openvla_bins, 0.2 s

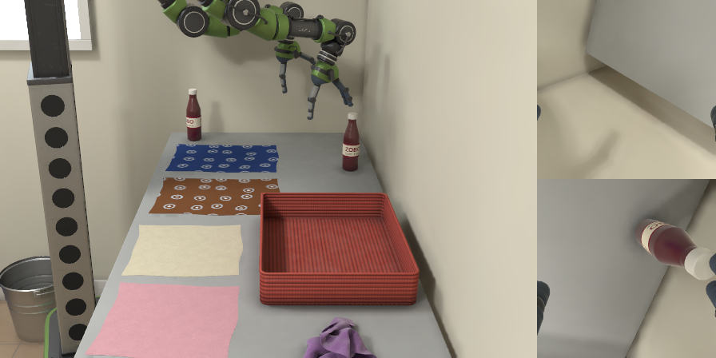R 190 -224 2101, 16 87 46, 88 -34 34, 123, tips 0 -70 147, 12 70 148, -12 70 148. L 119 -360 2400, 46 77 45, -85 53 -5, 126, tips 0 75 145, 12 -74 147, -12 -74 147. Base. Camera 1587, 0 -93 -37

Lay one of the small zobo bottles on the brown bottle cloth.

137 127 132 133 117 104 235 128 131 129 128 126 129 128 126 129 128 128 128 128 128 128 255 128 128 128 128 128 128 128 128 128 128 128 128
